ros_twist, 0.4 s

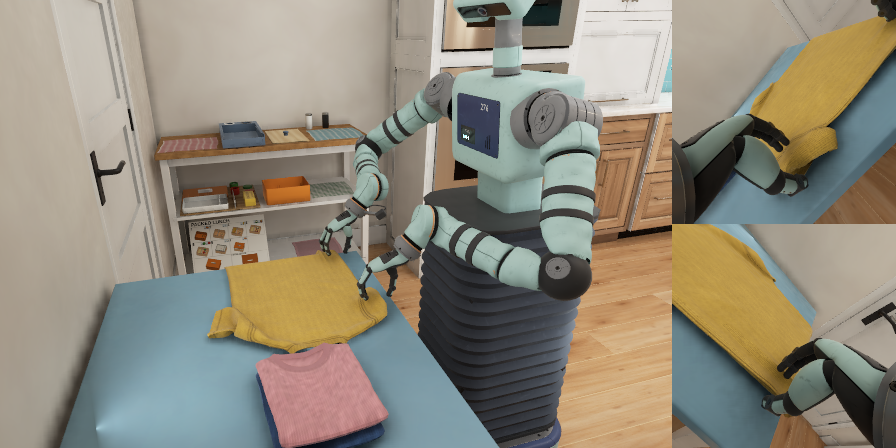R 421 -118 27, 7 0 -100, 100 3 7, 36, tips 13 15 105, 18 63 106, 3 63 106. L 395 137 34, 9 0 -100, -99 5 -9, 45, tips 13 -11 104, 18 -68 105, 3 -68 105. Base. Camera 721 993 588, -24 -89 -39, -96 27 -2

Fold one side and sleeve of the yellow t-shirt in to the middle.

right_twist: {linear: {x: 0.000, y: -0.003, z: -0.004}, angular: {x: 0.00, y: 0.00, z: 0.00}}
right_gripper: {position: 0.036}
right_thumb: {thumb_x: 0.000, thumb_y: 0.000, thumb_z: 0.000}
right_index: {index_x: 0.000, index_y: 0.000, index_z: 0.000}
right_middle: {middle_x: 0.000, middle_y: 0.000, middle_z: 0.000}
left_twist: {linear: {x: 0.000, y: -0.002, z: -0.003}, angular: {x: 0.00, y: 0.00, z: 0.00}}
left_gripper: {position: 0.045}
left_thumb: {thumb_x: 0.000, thumb_y: 0.000, thumb_z: 0.000}
left_index: {index_x: 0.000, index_y: 0.000, index_z: 0.000}
left_middle: {middle_x: 0.000, middle_y: 0.000, middle_z: 0.000}
cmd_vel: {linear: {x: 0.000, y: 0.000}, angular: {z: 0.000}}
